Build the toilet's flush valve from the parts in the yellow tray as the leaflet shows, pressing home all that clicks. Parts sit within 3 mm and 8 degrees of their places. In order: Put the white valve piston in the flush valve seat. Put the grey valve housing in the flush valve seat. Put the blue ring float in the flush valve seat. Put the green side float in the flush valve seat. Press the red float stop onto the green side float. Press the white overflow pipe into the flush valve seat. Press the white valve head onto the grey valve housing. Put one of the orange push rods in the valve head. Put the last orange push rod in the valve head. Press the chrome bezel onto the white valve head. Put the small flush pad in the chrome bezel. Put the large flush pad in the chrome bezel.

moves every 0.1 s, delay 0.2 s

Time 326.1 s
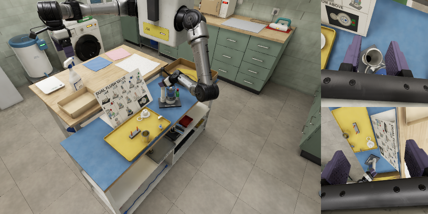C544 R387599447500600495428504569094e373574527 L503699525433563540552500586042e565648435

L467507464500483500511
L464518461500481500500
L464521460500481500515
L465524461500481500500
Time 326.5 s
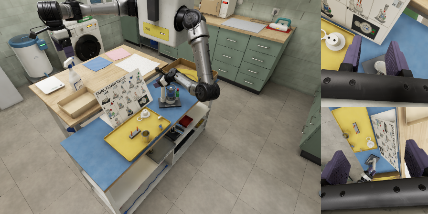C544 R387599447500600495428504569094e373574527 L491695512426563525532500595045e565646432

L467528462500482500503e489509507
L471534467500484500500e488511510
L475539472499486500500e488514515
L482545480499489500500
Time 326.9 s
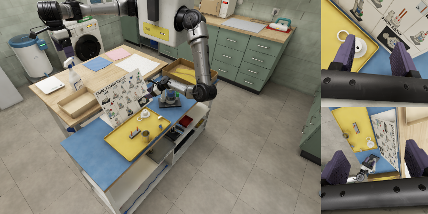C544 R387599447500600495428504570094e373574527 L476707495422563505505499600061e562649434

L488547487500493500500
L495540493
L499529497500499500500
L501515500
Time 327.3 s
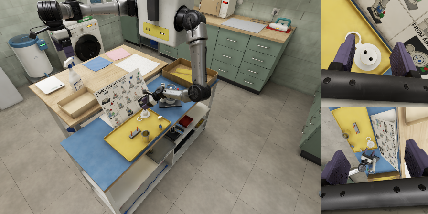C544 R387599447500600495428504569094e373574527 L469726487422563493491500600061e558655442

L500505500
hold
hold
L500508501
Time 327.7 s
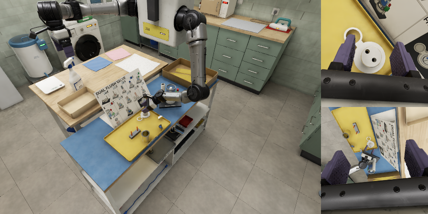C544 R387599447500600495428504569094e373574527 L469732487422563493491500600061e557658445

L500516501
L500519501
L500519500
L501516500
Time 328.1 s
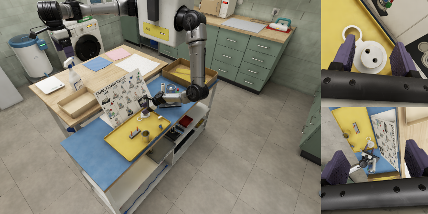C544 R387599447500600495428504569094e373574527 L469736487422563493491500600061e556659447

L500511500
L500506499
hold
hold
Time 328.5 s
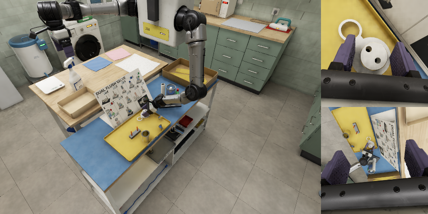C544 R387599447500600495428504569094e373574527 L469742487422563493491500600061e555661451

L500499501500500500460
L500500500500500500460
L500500500500500500460
L500500500500500500460
L500500500500500500460
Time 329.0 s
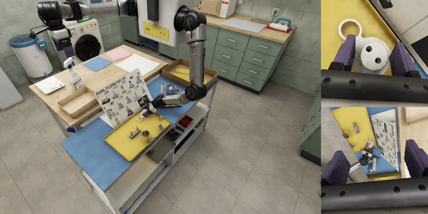C544 R387599447500600495428504569094e373574527 L469742487422563493491500600055e555661451

L500500500500500500490
L500499500500500500490
L500491500500500500490
L500482500
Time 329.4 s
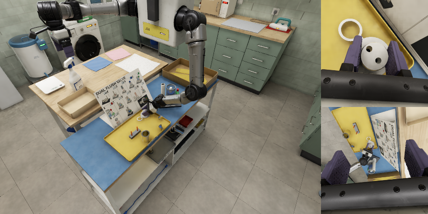C544 R387599447500600495428504569094e373574527 L469742487422563493491500600041e555661451

L500470499e503489482
L500459499e504486477
L500452499e505485477
L500450501e504485479
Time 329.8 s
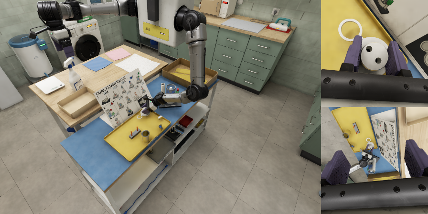C544 R387599447500600495428504569094e373574527 L469735487422563493491499600041e556659447

L497451508500503500500
L495454516500508500500
L494463526500513500500
L495473533500516500500
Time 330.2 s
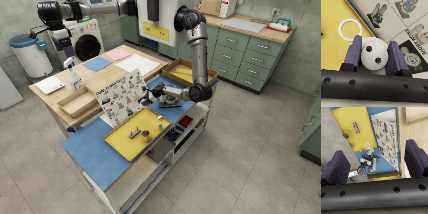C544 R387599447500600495428504569094e373574527 L469713488423563494493500600041e557652437

L504479536500517501500
L516481535500518501500
L530482532500518500500
L537483530500516500500
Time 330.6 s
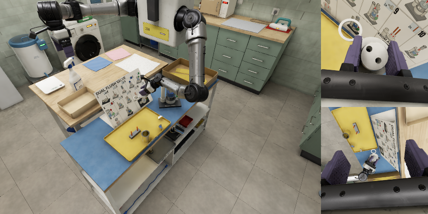C544 R387599447500600495428504569094e373574527 L468700501423563511515500599041e551649433

L542485526500515500500
L546486523501513500500
L548487519501512500500
L548489518500511500500
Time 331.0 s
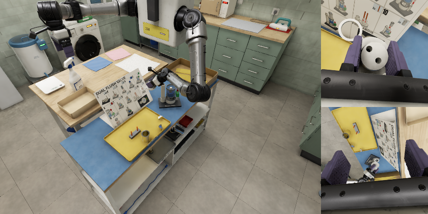C544 R387599447500600495428504569094e373574527 L483693515428563530539501592041e554646430

L549490517500510500500e536493502
L548492516500510500500e546492507
L544501513500509500500e544492509
L536511511500507500500e532494508
